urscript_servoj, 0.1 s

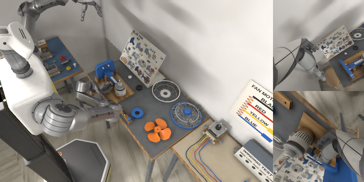R joints 49 -3 -101 85 -4 -96 -68, 504 170 872, 100 3 0, 1 -3 -100, 28, tips 15 29 134, 25 73 135, 7 74 135, -11 73 131. L joints 45 87 -8 130 84 -93 53, 529 385 1314, 0 0 -100, -100 0 0, 104, tips 9 10 133, 25 -112 135, 7 -113 135, -11 -113 131. Torso joints 813. Base. Camera 122 -718 1959, 36 52 -77, 83 -56 1
servoj([0.8593, -0.0609, -1.7709, 1.4836, -0.0620, -1.6691, -1.1925]) # right
rq_move(187) # right
set_thumb([0.015, 0.029, 0.134]) # right
set_index([0.025, 0.073, 0.135]) # right
set_middle([0.007, 0.074, 0.135]) # right
set_ring([-0.011, 0.073, 0.131]) # right
servoj([0.7886, 1.5207, -0.1412, 2.2640, 1.4703, -1.6239, 0.9166]) # left
rq_move(0) # left
set_thumb([0.009, 0.010, 0.133]) # left
set_index([0.025, -0.112, 0.135]) # left
set_middle([0.007, -0.113, 0.135]) # left
set_ring([-0.011, -0.113, 0.131]) # left
set_torso([0.813])
set_base([0.000, 0.000, 0.0000])

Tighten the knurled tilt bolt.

servoj([0.9044, -0.1810, -1.8194, 1.3283, 0.0940, -1.8538, -1.4218]) # right
rq_move(213) # right
set_thumb([0.015, 0.032, 0.134]) # right
set_index([0.025, 0.066, 0.135]) # right
set_middle([0.007, 0.067, 0.135]) # right
set_ring([-0.011, 0.067, 0.131]) # right
servoj([0.7909, 1.5193, -0.1425, 2.2645, 1.4703, -1.6245, 0.9181]) # left
set_base([0.000, 0.000, -0.0003])
